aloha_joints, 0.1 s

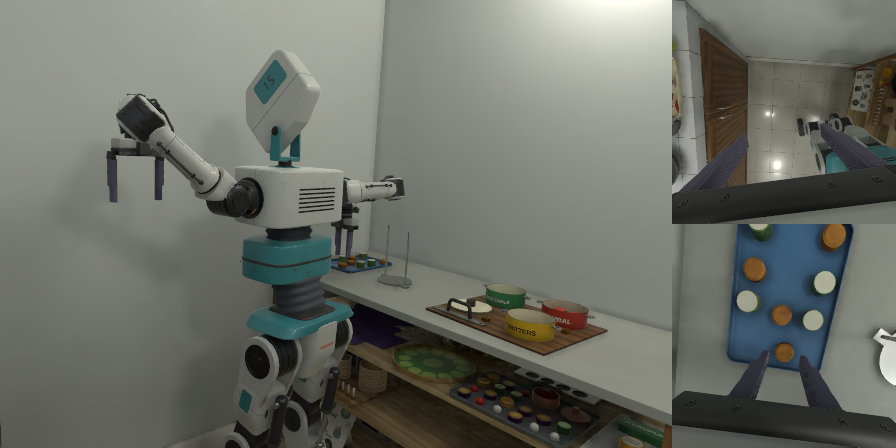R joints 78 104 -91 92 -88 77 86, 278 -631 70, 0 0 -100, -99 14 0, 53. L joints -1 127 26 110 133 -96 32, 330 340 362, 0 0 -100, 0 -100 0, 128. Torso joints 396. Base. Camera -964 1117 527, 59 -80 -15, -80 -60 6
[-0.015, 2.213, 0.458, 1.924, 2.324, -1.683, 0.557, 1.00, 1.364, 1.815, -1.585, 1.599, -1.528, 1.353, 1.494, 0.42, 0.396, 0.000, 0.000, 0.000]

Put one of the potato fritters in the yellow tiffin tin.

[-0.016, 2.214, 0.458, 1.923, 2.324, -1.683, 0.557, 1.00, 1.351, 1.807, -1.605, 1.592, -1.525, 1.321, 1.494, 0.42, 0.396, 0.000, 0.000, 0.000]
